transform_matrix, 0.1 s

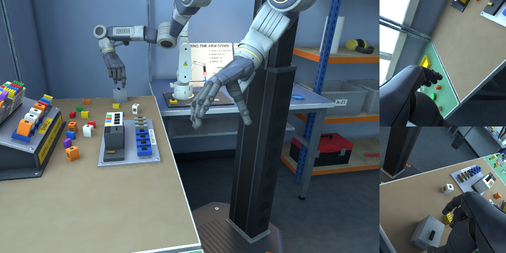R 278 -527 888, 0 0 -100, -6 100 0, 44, tips 15 6 124, 15 86 125, 7 43 74, -10 40 66, -21 39 60. L 341 279 1003, 15 36 -92, -92 38 0, 96, tips 15 12 123, 21 -106 124, 4 -106 125, -13 -107 122, -28 -104 102. Base. Camera 727 716 1244, -52 -75 -40, -83 56 3
right matrix: -0.998 -0.059 0.004 0.278 -0.059 0.998 0.004 -0.527 -0.004 0.004 -1.000 0.888; gripper: 0.044; thumb: 0.015 0.006 0.124; index: 0.015 0.086 0.125; middle: 0.007 0.043 0.074; ring: -0.010 0.040 0.066; little: -0.021 0.039 0.060
left matrix: -0.353 -0.923 0.151 0.341 -0.850 0.384 0.361 0.279 -0.391 -0.001 -0.920 1.003; gripper: 0.096; thumb: 0.015 0.012 0.123; index: 0.021 -0.106 0.124; middle: 0.004 -0.106 0.125; ring: -0.013 -0.107 0.122; little: -0.028 -0.104 0.102
base: 0.000 0.000 0.000

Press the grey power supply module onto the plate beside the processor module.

right matrix: -0.998 -0.059 -0.002 0.278 -0.059 0.998 -0.002 -0.527 0.002 -0.002 -1.000 0.888; middle: 0.007 0.044 0.073; ring: -0.010 0.041 0.065
left matrix: -0.353 -0.923 0.151 0.341 -0.850 0.384 0.360 0.279 -0.391 -0.001 -0.920 1.004
